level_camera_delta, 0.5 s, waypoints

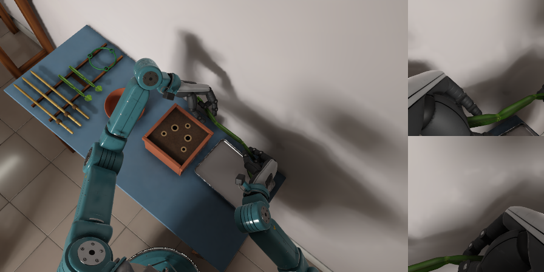R 246 816 257, -31 60 74, 92 -1 39, 0, tips 18 34 124, 21 52 126, 7 45 62. L 121 810 367, 46 68 -58, -79 1 -61, 14, tips 15 -26 124, 15 -67 126, 7 -44 74. Base. Camera 1100, 12 93 35, 99 -13 0

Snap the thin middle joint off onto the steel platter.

R500500500500500500500t504516494i498483492m500499501 L502506502500500500487t500493500i502513500m500500499 B500500500
